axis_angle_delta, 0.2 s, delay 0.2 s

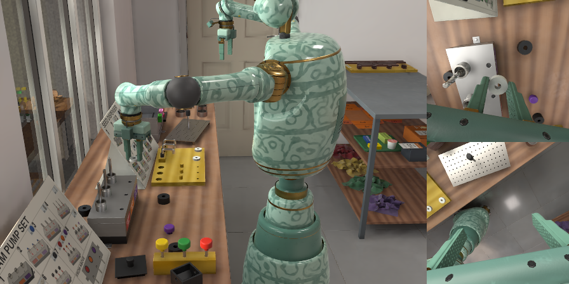R 404 -429 365, 0 0 -100, 0 -100 0, 110. L 471 361 173, 0 0 -100, -100 -2 0, 30. Base. Camera -251 1640 807, 30 -88 -37, -95 -33 0

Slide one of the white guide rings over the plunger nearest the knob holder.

right position: 0.0 0.0 0.0; rotation: -0.91 -0.42 0.00 0.1
left position: 0.8 9.4 2.8; rotation: 0.08 0.05 1.00 3.7; gripper: 0.0
base: 0.0 0.0 0.0
